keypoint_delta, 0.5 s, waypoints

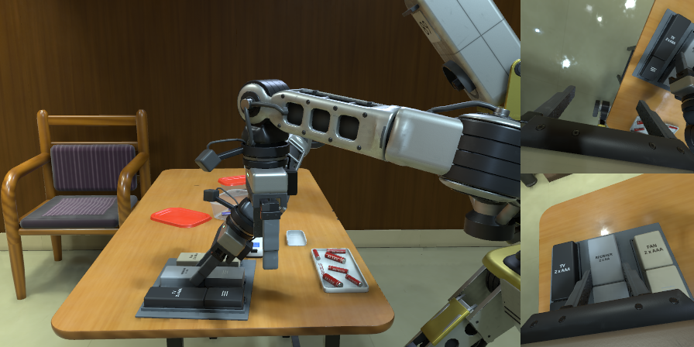R -120 406 859, -64 76 3, 5 0 100, 53. L 7 262 650, 0 100 0, -12 0 99, 110. Base. Camera 438, 0 23 97, 100 0 0

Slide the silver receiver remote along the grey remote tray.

R567500498501500509500500489 L500500500 B500500500
